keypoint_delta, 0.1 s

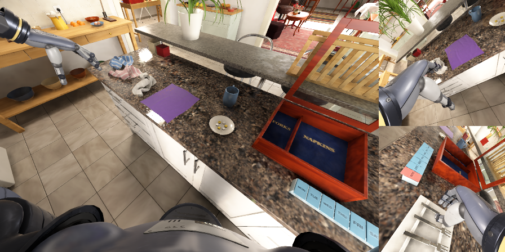R 677 428 -20, 0 100 1, -61 0 80, 27, tips 15 26 124, 21 68 125, 4 68 126, -12 68 122, -28 71 109. L -373 230 414, 0 100 0, -60 0 -80, 96, tips 15 12 123, 21 -106 124, 4 -106 125, -13 -107 122, -28 -104 102. Base. Head 6 52. Camera 485, 0 78 62, 100 0 0

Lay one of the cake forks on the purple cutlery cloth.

R499508500500500500500500500t500500500i500500500r500500500l500500500 L500500500 E499500
